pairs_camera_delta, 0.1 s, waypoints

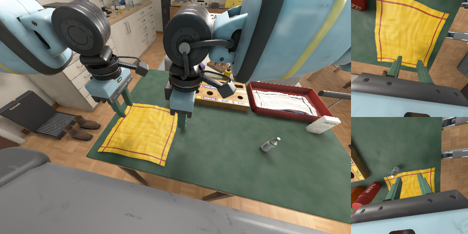R 23 2 348, 1 62 79, -20 77 -60, 41. L -160 -29 373, 0 62 78, -22 77 -60, 39. Base. Head 12 52. Camera 415, 0 -62 -79

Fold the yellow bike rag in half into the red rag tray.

R: position x=+1 y=+0 z=+1 rotation rx=+0.3 ry=+0.0 rz=+0.1 | L: position x=+0 y=+0 z=+1 rotation rx=+0.3 ry=-0.1 rz=+0.1 | base forward=+4 left=+35 turn_left=+0.1 | head pan=-0.4 tilt=+0.0
